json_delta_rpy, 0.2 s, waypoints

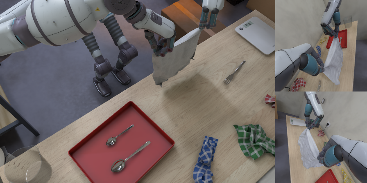R 667 -103 1154, 0 0 -100, 70 71 0, 0, tips 19 54 152, 30 61 155, 5 61 154. L 672 108 1156, 0 0 -100, -73 69 0, 0, tips 21 -51 153, 28 -68 155, 4 -58 154. Base. Camera 1067 -472 1790, -41 29 -87, 58 81 0

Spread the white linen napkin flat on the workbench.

{"right": {"position": {"x": 0.0, "y": -0.2, "z": 0.0}, "thumb": {"thumb_x": 7.0, "thumb_y": 29.9, "thumb_z": -14.6}, "index": {"index_x": -1.6, "index_y": -22.1, "index_z": -10.2}, "middle": {"middle_x": 1.9, "middle_y": -10.2, "middle_z": -5.4}}, "left": {"thumb": {"thumb_x": 4.7, "thumb_y": -33.6, "thumb_z": -15.8}, "index": {"index_x": 0.7, "index_y": 24.9, "index_z": -11.0}, "middle": {"middle_x": 2.8, "middle_y": 9.1, "middle_z": -5.2}}, "base": {"forward": 0.1, "left": 0.0, "turn_left": 0.0}}
